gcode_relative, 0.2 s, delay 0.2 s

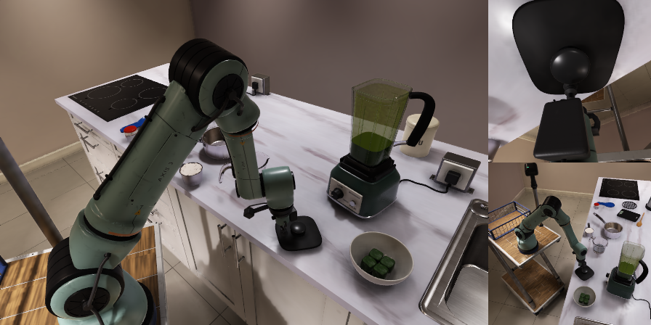R 717 93 18, 9 -1 -100, 0 -100 1, 0. Camera 472 -465 711, 20 79 -58, 96 -29 -7

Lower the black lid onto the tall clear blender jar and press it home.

G91 G1 X0.1 Y0.4 Z28.5
